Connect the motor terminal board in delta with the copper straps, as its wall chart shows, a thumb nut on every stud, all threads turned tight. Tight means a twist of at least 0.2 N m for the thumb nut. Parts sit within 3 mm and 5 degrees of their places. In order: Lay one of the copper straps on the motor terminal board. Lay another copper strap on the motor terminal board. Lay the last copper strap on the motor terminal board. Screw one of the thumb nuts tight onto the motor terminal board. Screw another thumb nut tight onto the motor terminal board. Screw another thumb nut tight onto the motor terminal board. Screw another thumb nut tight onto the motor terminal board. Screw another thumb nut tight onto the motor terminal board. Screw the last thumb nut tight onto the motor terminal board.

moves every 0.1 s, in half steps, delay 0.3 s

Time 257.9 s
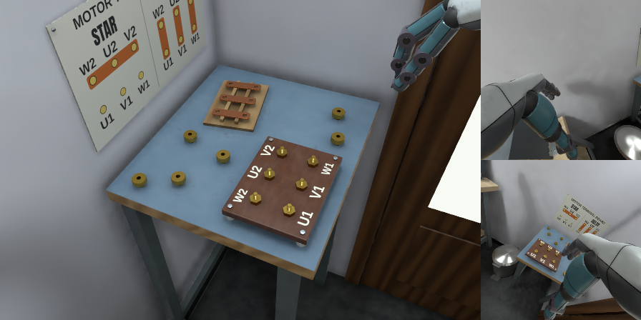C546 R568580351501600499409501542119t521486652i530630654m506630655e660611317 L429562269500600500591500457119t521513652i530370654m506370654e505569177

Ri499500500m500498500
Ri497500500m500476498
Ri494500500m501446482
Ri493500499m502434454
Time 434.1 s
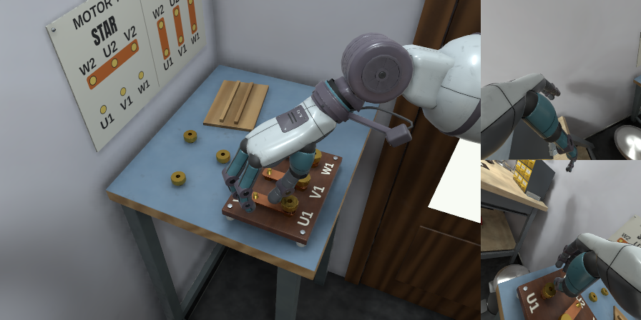C546 R509629350480598495405479476022t519541651i534583654m509583654e654593344 L429562269500600500591500457119t521513652i530370654m506370654e505569177

R507504445t510490503
R474500452t512499501
R453500473t509505500
R450502504t505507499
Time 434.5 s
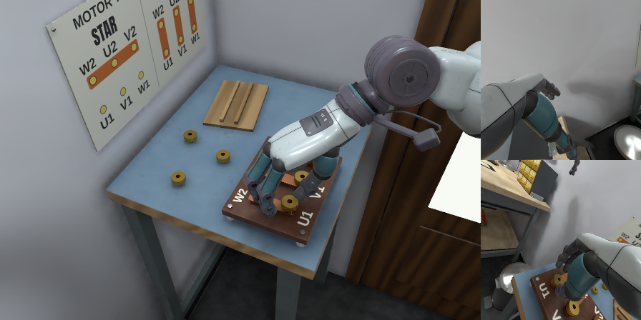C546 R515629344480598495405479475040t516523654i534583654m509583654e660593343 L430562269500600500590500457119t521513652i530370654m506370654e505569177

R461502532t500506499
R485500542t497505499e477494507
R508500543t494502500e501492510
R532502532t493499500e527492510
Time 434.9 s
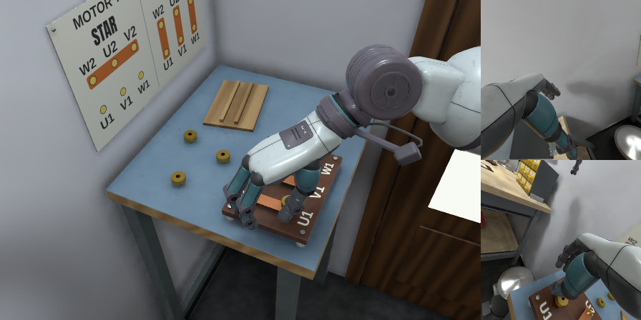C546 R506629343480598494405479475032t527531653i534583654m509583654e651594342 L429562269500600500591500458119t521513652i530370654m506370654e505569177

R546504520
R549504498t497492501
R545504481t501489503
R528504478t504487503
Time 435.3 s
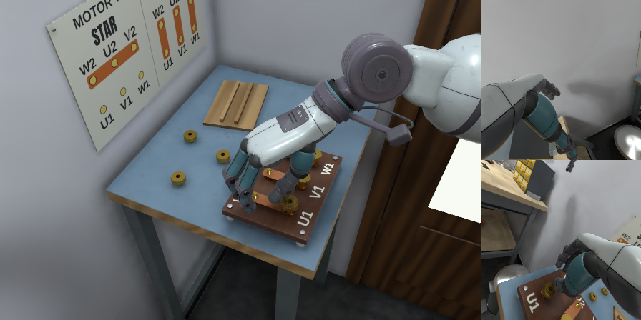C546 R509629350480598495405479476022t518541651i534583654m509583654e654593344 L429562269500600500591500457119t521513652i530370654m506370654e505569177

Rt510489503
Rt511496501
R499500497t507501500
Rt505504500
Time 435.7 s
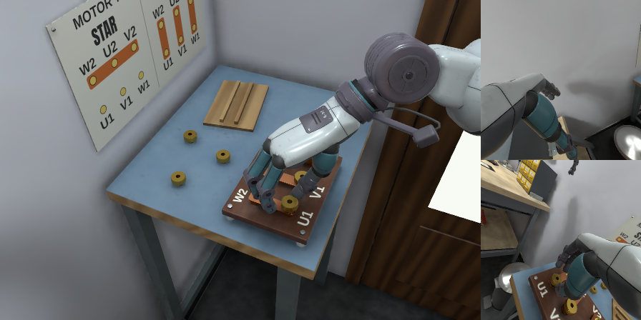C546 R515629348480598495405479475036t517527654i534583654m509583654e660593344 L429562269500600500590500457119t521513652i530370654m506370654e505569177

R502502489t504506500
R499500471t502508499
R512502467t501509499
R534500484t500509499
